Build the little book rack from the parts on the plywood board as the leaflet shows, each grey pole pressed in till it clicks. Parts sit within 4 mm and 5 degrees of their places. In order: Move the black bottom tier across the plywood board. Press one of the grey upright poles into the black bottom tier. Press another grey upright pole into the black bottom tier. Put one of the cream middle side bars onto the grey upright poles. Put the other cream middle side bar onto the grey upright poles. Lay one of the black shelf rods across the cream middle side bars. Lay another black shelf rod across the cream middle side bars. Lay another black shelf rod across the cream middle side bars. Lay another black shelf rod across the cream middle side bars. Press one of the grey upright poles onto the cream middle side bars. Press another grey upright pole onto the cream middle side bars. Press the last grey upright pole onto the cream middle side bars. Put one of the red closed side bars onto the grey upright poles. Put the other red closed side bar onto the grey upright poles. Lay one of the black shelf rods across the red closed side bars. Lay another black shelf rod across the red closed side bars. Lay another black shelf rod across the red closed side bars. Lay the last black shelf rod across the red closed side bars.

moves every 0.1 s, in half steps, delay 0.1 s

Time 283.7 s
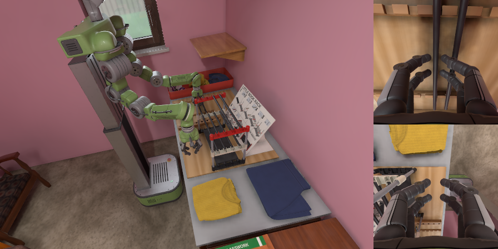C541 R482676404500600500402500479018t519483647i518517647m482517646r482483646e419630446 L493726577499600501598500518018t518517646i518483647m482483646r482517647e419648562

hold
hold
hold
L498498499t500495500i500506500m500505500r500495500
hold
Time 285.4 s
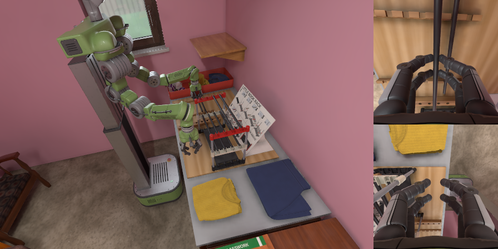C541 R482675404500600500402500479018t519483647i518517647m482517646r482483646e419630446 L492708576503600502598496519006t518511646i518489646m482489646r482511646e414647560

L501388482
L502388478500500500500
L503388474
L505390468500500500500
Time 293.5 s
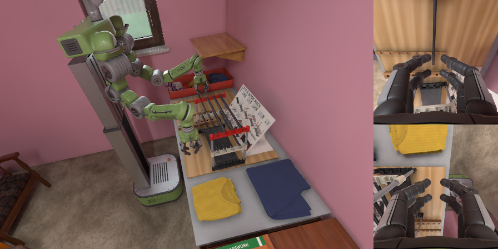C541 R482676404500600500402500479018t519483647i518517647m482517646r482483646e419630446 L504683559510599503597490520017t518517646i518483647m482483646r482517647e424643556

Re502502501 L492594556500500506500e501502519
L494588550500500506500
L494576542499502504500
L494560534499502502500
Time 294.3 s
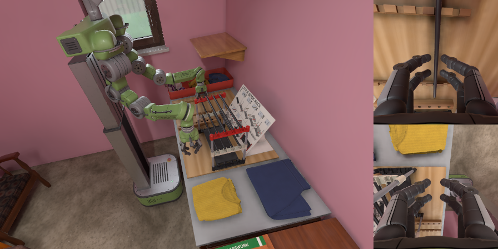C541 R482676404500600500402500479018t519483647i518517647m482517646r482483646e419630446 L502715577502600501598498519017t518517646i518483647m482483646r482517647e426645562

L498498499
L498500499e502510501
L501512498498500501500
L503524497497502503500
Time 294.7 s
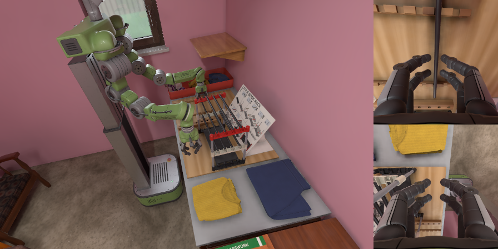C541 R482676404500600500402500479018t519483647i518517647m482517646r482483646e419630446 L502716577501600501598498519017t518517646i518483647m482483646r482517647e426646562

L505534497
L501544498
L498540499
L496530501
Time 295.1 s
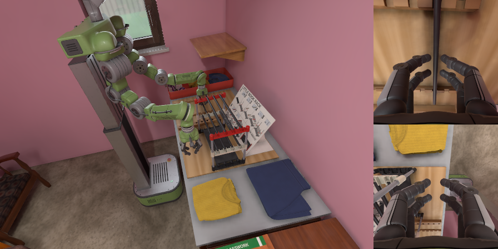C541 R482676404500600500402500479018t519483647i518517647m482517646r482483646e419631446 L503724577499600500598501518017t518517646i518483647m482483646r482517647e429646563

L496514501
hold
hold
L500500500t500498500i500503500m500502500r500497500
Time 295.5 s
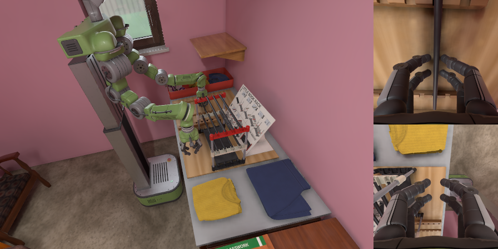C541 R482676404500600500402500479018t519483647i518517647m482517646r482483646e419631446 L503727577500600500598500518017t518517646i518483647m482483646r482517647e429646563

L501500498t500495500i500505500m500504500r500495500
Lr500495500
L499498498t500495500i500505500m500504500r500495500
Lt500498500i500501500m500504500r500495500
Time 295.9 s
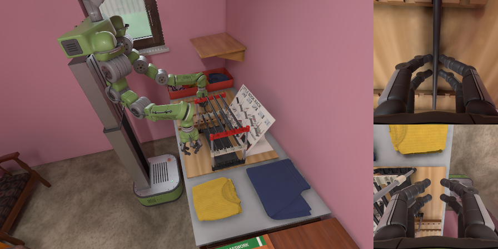C541 R482676404500600500402500479018t519483647i518517647m482517646r482483646e419631446 L503727576500600500598500518010t518513647i518486647m482486646r482513647e429646563

L497498497t500499500i500502499m500501500r500498499
Lt500494497i500510496m500508497r500491496
L498492499t500489495i500517492m500515493r500485492
L496464501501498498500t500486493i500521490m500520490r500480490
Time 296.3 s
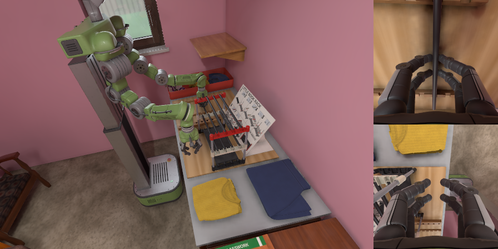C541 R482676404500600500402500479018t519483647i518517647m482517646r482483646e419631446 L503727576500600500598500518008t518512647i518487647m482487647r482511647e429646563

L491430502502498494500t500487494m500519491r500481491
L490410499503498490500
L491402495504500487500
L494394492503500482500
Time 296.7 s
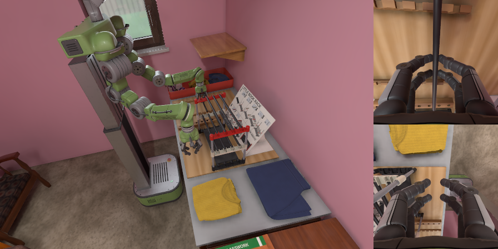C541 R482676404500600500402500479018t519483647i518517647m482517646r482483646e419630446 L502715576504600501598496519006t518510646i518488646m482488646r482510646e423648562

L495390488504500478500
L497388482504500480500
L496388478502500484500
L498390472500500492500
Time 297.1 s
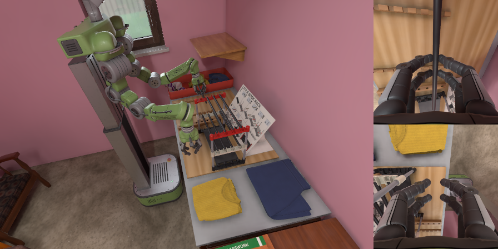C541 R482676404500600500402500479018t519483647i518517647m482517646r482483646e419630446 L502690573520598504596480519006t518510646i518488646m482488646r482510646e416649559

L498392464499500496500
L499396454
L500400448498500499500
L499406437496502499500
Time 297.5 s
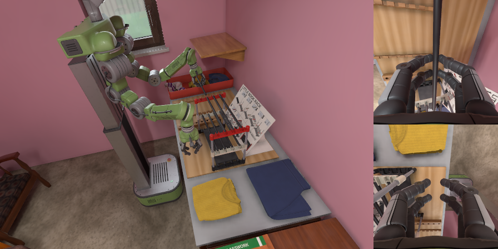C541 R482676404500600500402500479018t519483647i518517647m482517646r482483646e419631446 L502668564524597504595476519006t518510646i518488646m482488646r482510646e418643557

L500414427497502497500
L500426415497500497500
L502438407497500497500
L501450401495500496500
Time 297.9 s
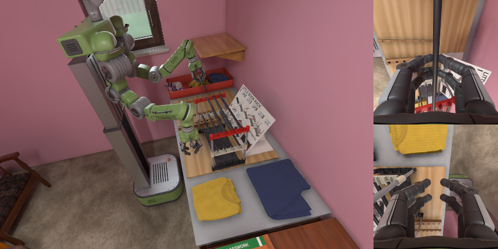C541 R482676404500600500402500479018t519483647i518517647m482517646r482483646e419631446 L502652548526597502595474520006t518510646i518488646m482488646r482510646e422635553

L501460396
L501470394494500498500
L502474392495500496500
L502478392
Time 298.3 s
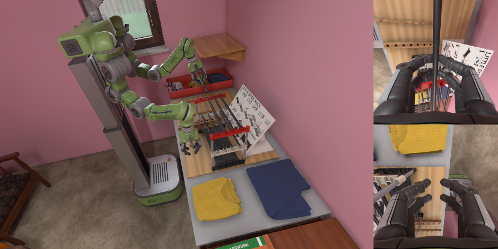C541 R482676404500600500402500479018t519483647i518517647m482517646r482483646e419631446 L503645529527596500594473520006t518510646i518488646m482488646r482510646e425629544

L502480392497502497500
L500482392495502496500
L500484390495500496500
L502492390
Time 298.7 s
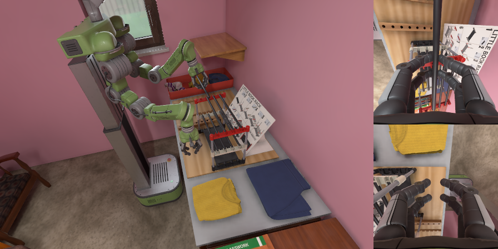C541 R482676404500600500402500479018t519483647i518517647m482517646r482483646e419631446 L504641506529596498594472520006t518510646i518488646m482488646r482510646e429626533

L502500392499500498500
L502504390501500502500
L502506390504500507500
L504510391509498513500
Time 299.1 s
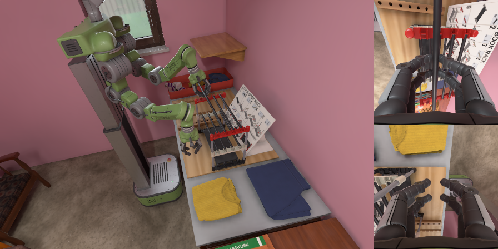C541 R482676404500600500402500479018t519483647i518517647m482517646r482483646e419631446 L506641482529596498594472521006t518510646i518488646m482488646r482510646e434622520

L503514395511498513500
L504518405511498512500
L501524423509498507500
L500530450503500503500
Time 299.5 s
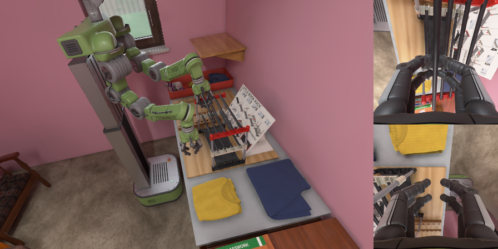C541 R482676404500600500402500479018t519483647i518517647m482517646r482483646e419631446 L507644460519598507596480520006t518510646i518488646m482488646r482510646e440609505

L498532477
L497522495
hold
L498500506
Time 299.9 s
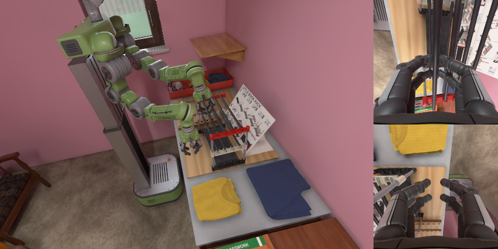C541 R482676404500600500402500479018t519483647i518517647m482517646r482483646e419630446 L507650453518598509596481520006t518510646i518488646m482488646r482510646e441604500

hold
hold
hold
hold
